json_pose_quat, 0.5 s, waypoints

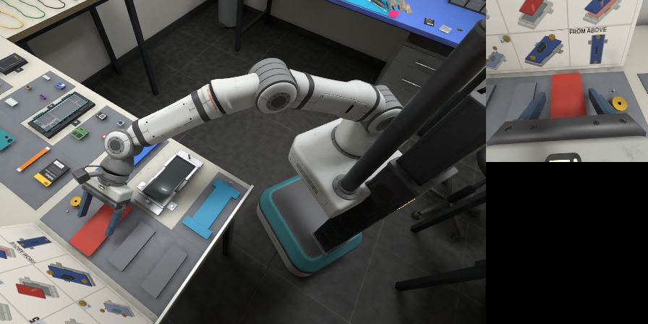R 124 850 38, -40 63 -66, 85 53 0, 84. Base. Camera -217 654 700, 44 -30 -85, -46 -88 7
{"arm": {"position": [0.124, 0.850, 0.038], "rotation": [0.359, -0.440, -0.799, -0.198], "gripper": 0.084}, "base": [0.000, 0.000, 0.000]}

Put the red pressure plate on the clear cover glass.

{"arm": {"position": [0.126, 0.846, 0.021]}}
